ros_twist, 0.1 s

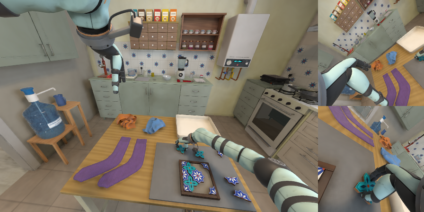R 613 -233 23, 0 0 -100, 71 71 0, 35, tips 13 16 104, 17 63 105, 4 65 105. L 463 68 527, 0 0 -100, -100 0 0, 81, tips 13 10 103, 18 -89 104, 3 -90 105. Base. Camera 149 -4 622, 87 -13 -48, -13 -99 2

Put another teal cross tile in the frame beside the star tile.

right_twist: {linear: {x: -0.001, y: 0.001, z: 0.026}, angular: {x: 0.00, y: 0.00, z: 0.00}}
right_gripper: {position: 0.021}
right_thumb: {thumb_x: 0.000, thumb_y: 0.000, thumb_z: 0.000}
right_index: {index_x: 0.000, index_y: 0.000, index_z: 0.000}
right_middle: {middle_x: 0.000, middle_y: 0.000, middle_z: 0.000}
left_twist: {linear: {x: 0.000, y: 0.000, z: 0.000}, angular: {x: 0.00, y: 0.00, z: 0.00}}
left_gripper: {position: 0.081}
left_thumb: {thumb_x: 0.000, thumb_y: 0.000, thumb_z: 0.000}
left_index: {index_x: 0.000, index_y: 0.000, index_z: 0.000}
left_middle: {middle_x: 0.000, middle_y: 0.000, middle_z: 0.000}
cmd_vel: {linear: {x: 0.000, y: 0.000}, angular: {z: 0.00}}
